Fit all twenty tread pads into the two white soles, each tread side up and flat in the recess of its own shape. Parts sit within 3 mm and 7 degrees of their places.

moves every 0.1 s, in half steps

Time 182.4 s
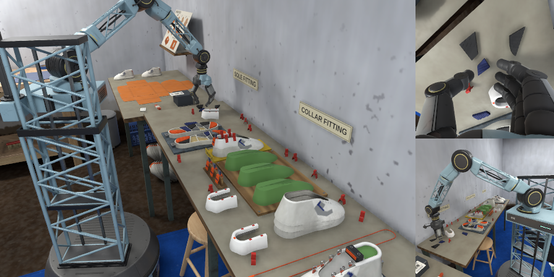C526 R490665726500600499596500473046t500464676i530533678m500533678r470534678e417513686

R500528503
R501512499
hold
hold
hold
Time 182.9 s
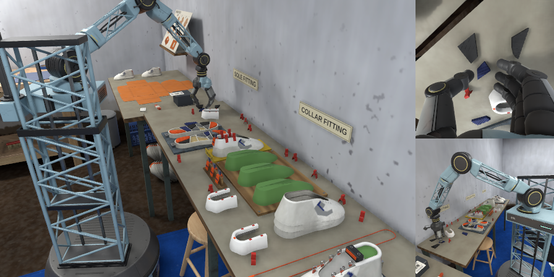C526 R490667726500600500596500473046t500464676i530533678m500533678r470534678e419515686

R497512497500498500500
R496524499500496500500
R496528499
R499520501500498500500
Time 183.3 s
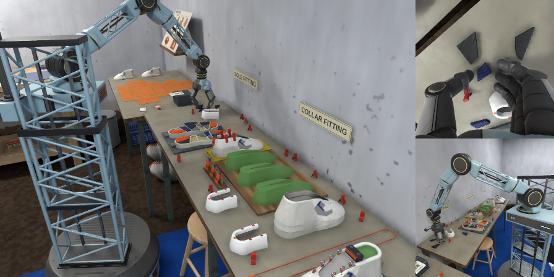C526 R489671726500600500597500475046t500464676i530533678m500533678r470534678e420518687

R499514501
R500510500
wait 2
Rt500502500i500499500m500499500r500499500
Rt500505500i500495500m500495500r500495500
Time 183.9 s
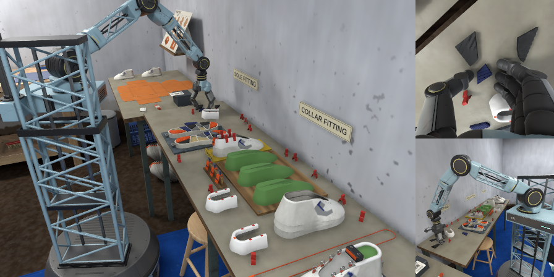C526 R489673726500600500597500475045t500464676i530533678m500533678r470534678e420519687

Rt500509500i500492500m500492500r500492500
Rt500511500i500490500m500490500r500490500
Rt500503499i500499500m500499500r500499500
Rt500506498i500498499m500498499r500498499
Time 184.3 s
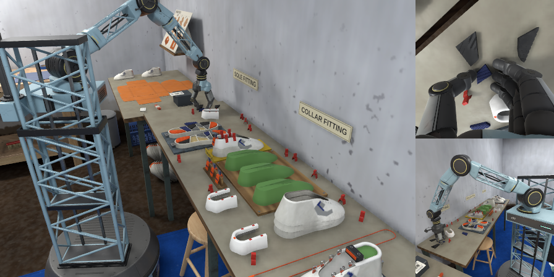C526 R489673726500600500597500475032t500470676i530525678m500526678r470525678e420519687

Rt500506498
Rm500498500r500498500
Ri500499500m500497500
Rt500504499
hold
R499500499
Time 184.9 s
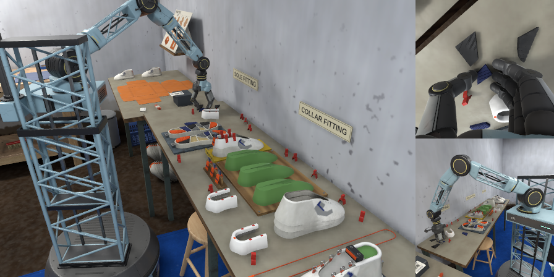C526 R489673726500600500597500475030t500472675i530524677m500526678r470524677e420519687

R499482499
R500458494500504500500
R500430473500516500500i500499500m500495499
R501418446500530500500
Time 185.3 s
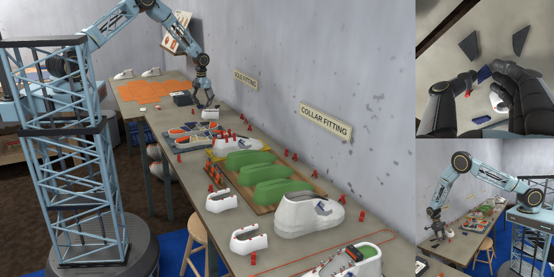C526 R489667725500600500596500473031t500473675i530524677m500527678r470524677e418513685

R501432414500546500500
R502456390499560501500r500499500
R501478375499568501500e499456460
R503488374500572500500
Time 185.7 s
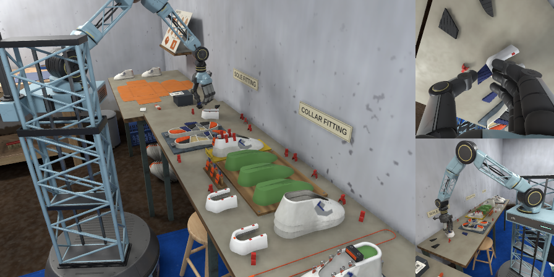C526 R489655703500600500577500436031t500473675i530523677m500527678r470524677e415501677

R501496370500572500500
R503500371499572501500
R501506373499570501500
R501508373499570501500
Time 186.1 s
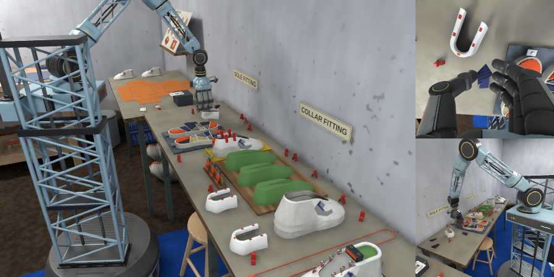C526 R490654679500600501540500408031t500473675i530523677m500527678r470523677e417496670

R501510373497570500500
R501512373497570500500
R501516381499566501500
R502518392500560500500t500504500
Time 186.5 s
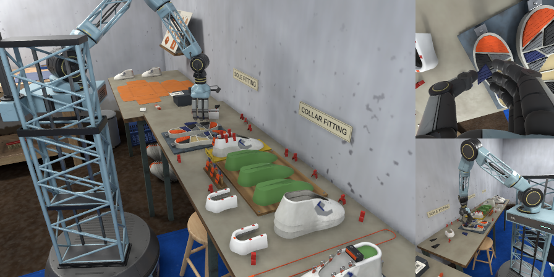C526 R490657650500600500485500401031t500473675i530523677m500527678r470523677e422496664

R501520419499544499500
R500520450499528499500m500494498
R499514477t500504499i500499500r500499500
R498508493499504501500m500493498
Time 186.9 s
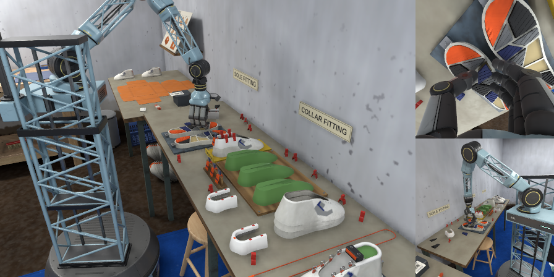C526 R490661638500600500462500407030t500473676i530523677m500527678r470523677e427498660

hold
R499502501t500505499i500499500
hold
hold
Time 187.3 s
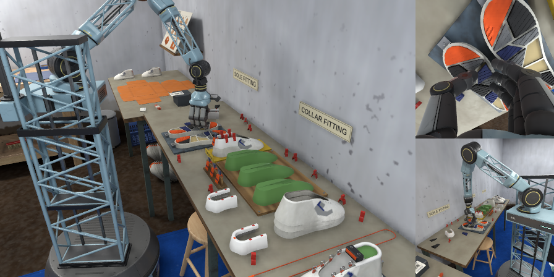C526 R490662638500600500462500408030t500473676i530522677m500526678r470523677e427498661

R499502501
R499506501
R500506500
R500504500
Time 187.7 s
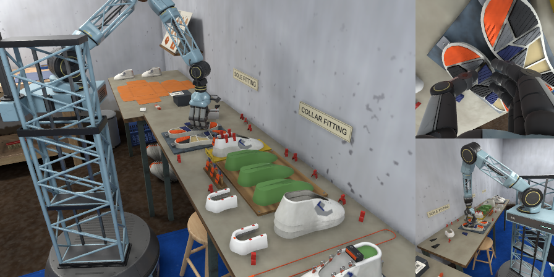C526 R490663638500600500462500408030t500473676i530522677m500526678r470523677e427499661

R500502500
R500502500t500504499m500495499
Rt500501500m500498500
Rt500499500m500501500
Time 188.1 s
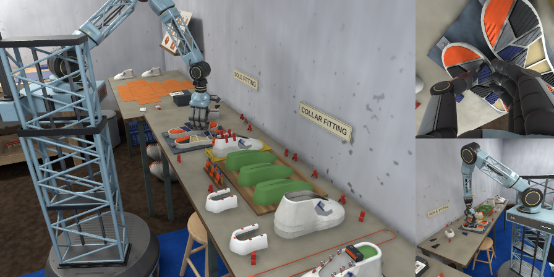C526 R490663638500600500462500408031t500473676i530522677m500527679r470523677e427499661

Ri500501500r500501500
Rt500499500i500502500r500502500
Rt500498500m500501500
Rt500496500i500504500m500503500r500504500
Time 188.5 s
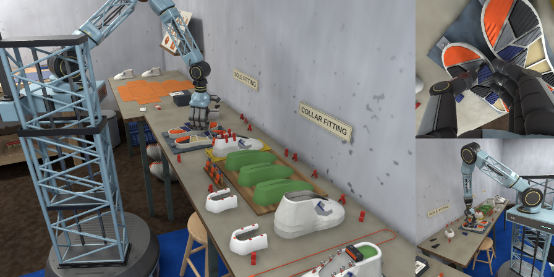C526 R490663638500600500462500408034t500472676i530523677m500529678r470524677e427499661

Rt500493499i500507500m500505499r500506500
Rt500493500i500507501m500503500r500506501
Rt500496500m500501500
Rt500499500
R500492500t500501500m500499500r500501500
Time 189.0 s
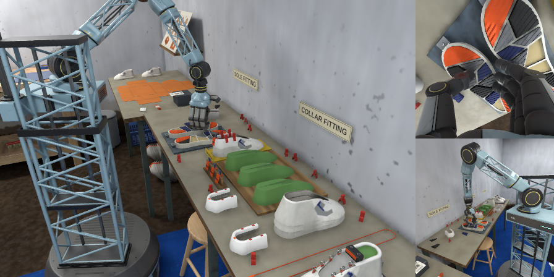C526 R490663638500600500462500408043t500466676i530530678m500532678r470530678e427499661

R500482503500498500500i500501500
R498478520500494500500
R494480544500490500500t500499500i500503500m500502500r500503500
R494482579500482500500t500495500i500506500m500505500r500506500
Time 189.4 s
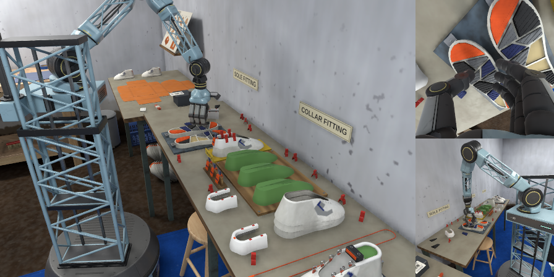C526 R490659642500600500465500406042t500466676i530532678m500532678r470531678e424497663

R494484606500476500500t500493500i500507500m500507500r500507500
R495488626500472500500m500505500
R492492632500470500500
R492494635500470500500
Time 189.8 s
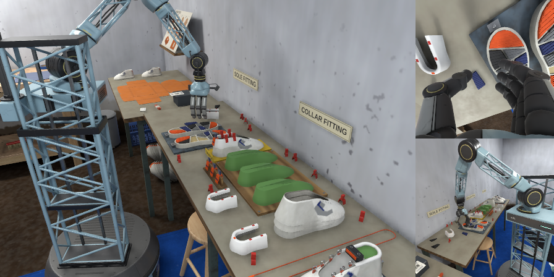C526 R488657666500600499484499401054t500460676i530538678m500538678r470538678e416498674

R492496632500470500500
R493498633501470499500
R493502633501470499500
R492504632501468501500
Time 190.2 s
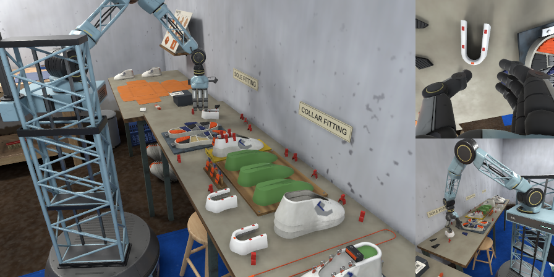C526 R487656694500600499506499400055t500460676i530538678m500538678r470538678e408502685

R492506635501468501500
R493512633501470499500
R492518632501472499500
R493526622501472499500
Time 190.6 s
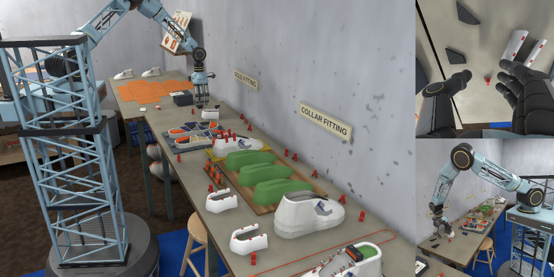C526 R486658719500600499525499403055t500459676i530538678m500538678r470538678e405511694

R494534609503474500500
R496538578503482500500
R499534545503490500500
R501522517
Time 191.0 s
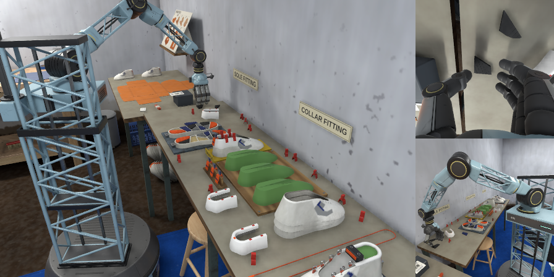C526 R485666739500600499541499409055t500459676i530538678m500538678r470538678e405522701

R500512503
hold
hold
hold
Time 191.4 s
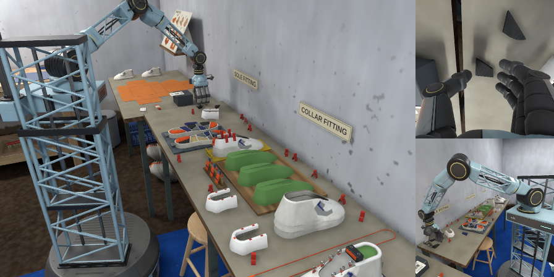C526 R485667740500600500541500409055t500459676i530538678m500538678r470538678e406523701

R500512500
R499524501
R499526501
R500520500
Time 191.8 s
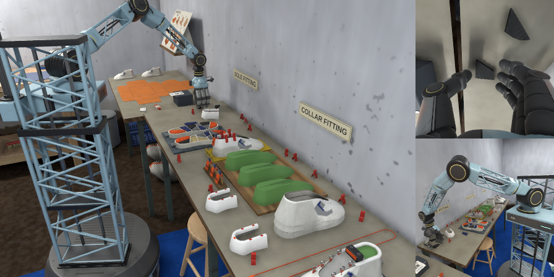C526 R484671740500600500541500409055t500459676i530538678m500538678r470538678e406525702

R500514497
R501510499
R500504500
Rt500503500i500497500m500497500r500496500
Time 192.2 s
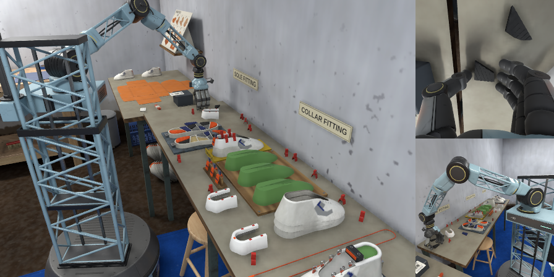C526 R484673740500600500541500409055t500459676i530538678m500538678r470538678e407527702

Rt500507500i500493500m500493500r500493500
Rt500510500i500490500m500490500r500490500
Rt500502500i500499500m500499500r500499500
Rt500505499i500498500m500497500r500498500
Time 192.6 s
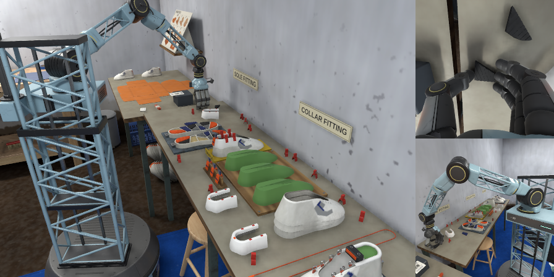C526 R485673740500600500541500409043t500465676i530531678m500532678r470531678e407527702

R500504500500500500500t500506498i500499499m500497499r500498499
Rt500506499
Ri500498500r500497500
hold
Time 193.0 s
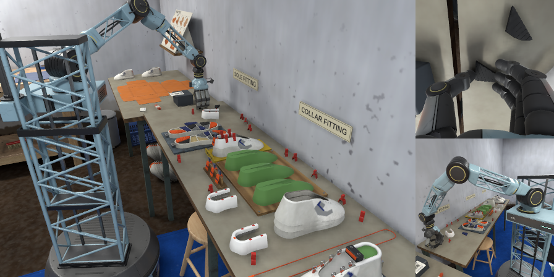C526 R484673740500600500541500409041t500468675i530530677m500533678r470529677e407527702

Rm500495499
Ri500499500r500499500
R500492494500498500500
R500474489500496500500
R503452467500490500500i500499500m500494500
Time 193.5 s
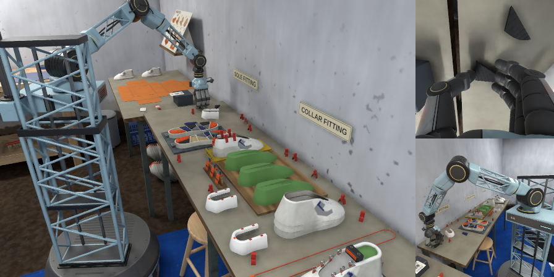C526 R484671739500600500542500409041t500468675i530529678m500533678r470528678e406525701

R503440435500480500500t500504499r500499500
R505444406500472500500i500499500
R506454388500466500500t500505499i500499500
R506466380499464501500r500499500
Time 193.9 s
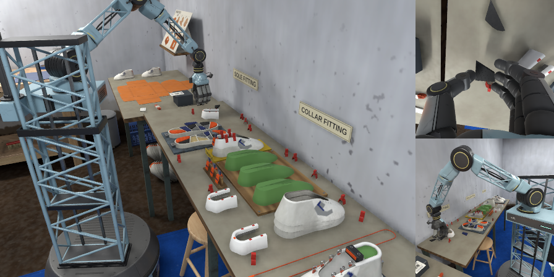C526 R485660722501600500558500419040t500468675i530528677m500532679r470527678e408510690

R505474374499462501500i500499500m500493498
R505482374499462501500
R507486372499462501500e538452415
R505490374499462501500
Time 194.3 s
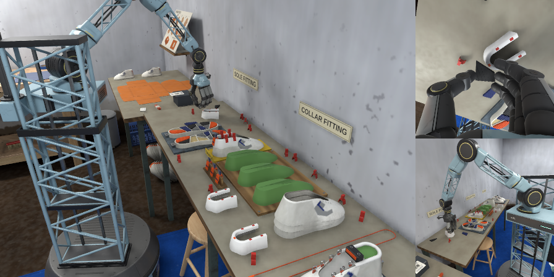C526 R487656696501600500578500438040t500469675i530527677m500532678r470527678e415498674

R507492372500462500500
R505494374500462500500
R507498372499462501500
R507500372499462501500
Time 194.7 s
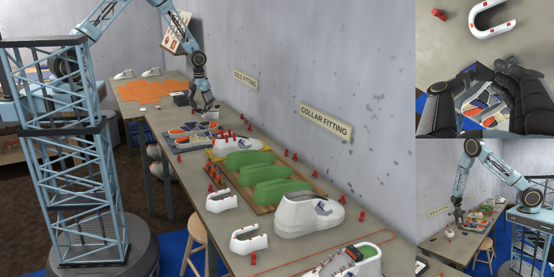C526 R488655669501600500592499462040t500469675i530527677m500532678r470527678e422491656

R507502372499462501500
R505504371499462501500
R505506374500462500500
R508506374500462500500
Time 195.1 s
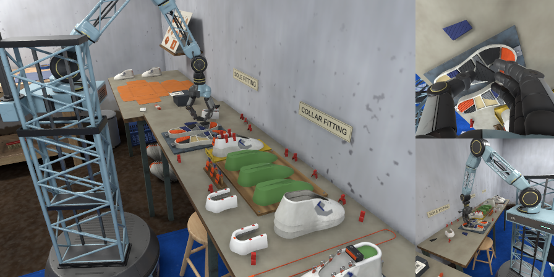C526 R489655642500600500599500489040t500469675i530527677m500532678r470527678e429487637

R507510372500462500500
R506514377499464501500
R504516384499466501500
R505518406500472500500
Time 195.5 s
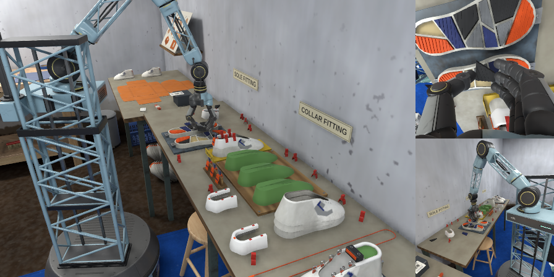C526 R490658617500600500599500516040t500469675i530527677m500532678r470527678e434488617

R503518435500480500500
R502516463500488500500
R501510487
R499506499
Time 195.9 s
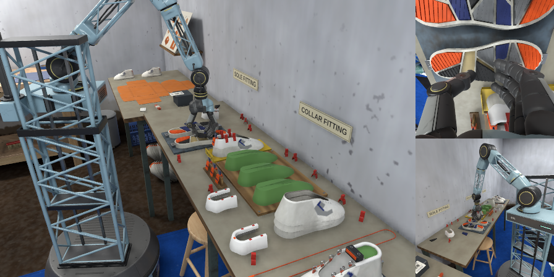C526 R491661607500600500597500526040t500469675i530527677m500532678r470527678e437490609

hold
hold
hold
R500502500
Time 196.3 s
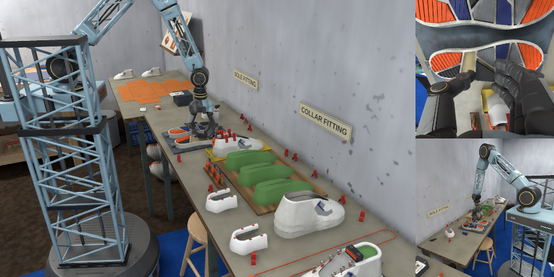C526 R491662607500600500597500526040t500469675i530527677m500532678r470527678e437490609

R500506500
R500508500
hold
R500502500
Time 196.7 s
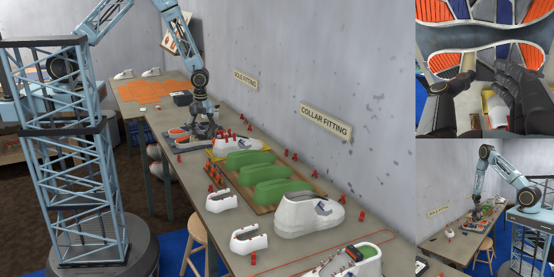C526 R491663607500600500597500526040t500469675i530527677m500532678r470527678e438491609

Rt500503500m500494499
Rt500501500m500498500
Rt500500499m500501500
Rt500500499i500501500r500501500
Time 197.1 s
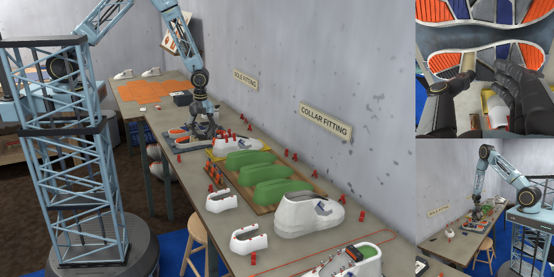C526 R491663607500600500597500526042t500468675i530527677m500533679r470527678e438491609

Rt500499500i500502500m500501500r500502500
Rm500501500
Rt500497500i500504500m500504500r500504500
Rt500494500i500507500m500506500r500507500
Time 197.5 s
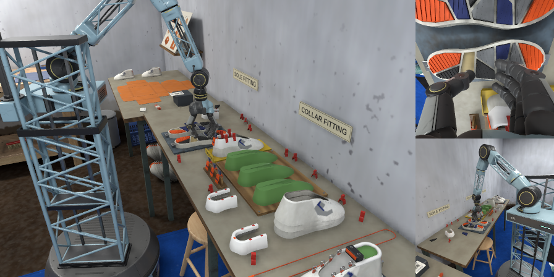C526 R491663607500600500597500526046t500466676i530530677m500535678r470530678e438491609

Rt500495500m500506499r500507500
Rm500505499
Rm500501499
R500492500m500498500
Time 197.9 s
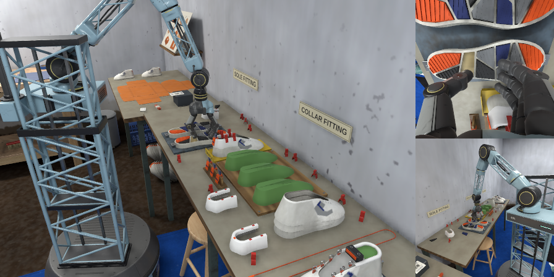C526 R491663607500600500597500526054t500462676i530536678m500540677r470536678e438491609

R500484503500498500500m500497500
R502478521500488500500
R506480544500474500500t500501500i500499500m500499500r500499500
R511484579500454500500t500504500i500496500m500497500r500496500
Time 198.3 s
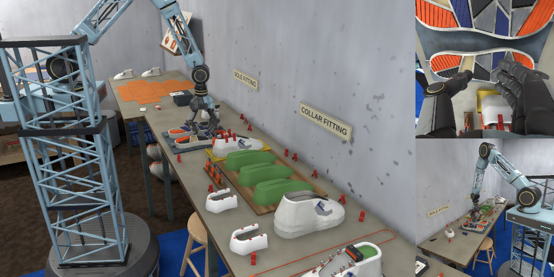C526 R492659613500600500593500538052t500462676i530535678m500537678r470535678e436489611

R515486607500438500500m500493500
R519488627500426500500t500504500i500496500m500496500r500496500
R522492632500422500500t500504500i500496500m500496500r500496500
R522494632500422500500t500504500m500496500r500496500
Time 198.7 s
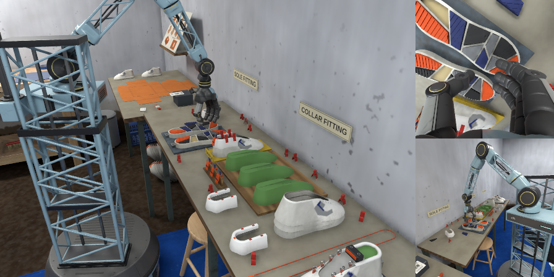C526 R496657639500600500560500580041t500467675i530530677m500532678r470530678e436490620

R519496632500422500500i500497501e515522531
R519496635503422500500t500501500i500500501m500500501r500500501e518526528
R520496634503422500500t500504499i500498500m500499500r500498500e521532530
R520500634501422499500t500499500i500499500m500501500r500501500e522538535
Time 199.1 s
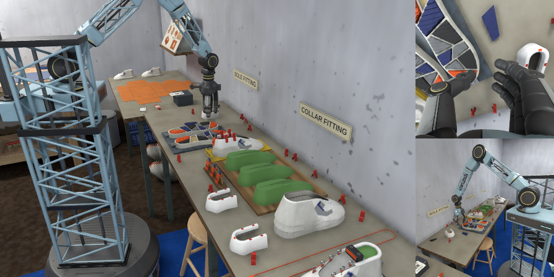C526 R500656667500600500508500600036t500470675i530528678m500530678r470528678e440495627

R520500634501424499500t500502500i500498500m500498500r500499500
R519502632500424500500t500500501i500499500m500499500
R519504632500422500500t500501500
R519508635503422500500i500501500m500499500
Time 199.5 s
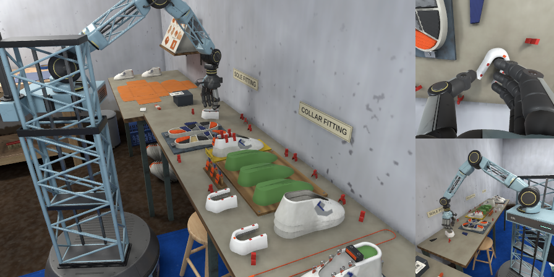C526 R505657695499600499453501588035t500470676i530527678m500529678r470528678e445506635

R520510634503422500500
R520512631501422499500
R519518632501424499500t500499500
R517524625501428499500
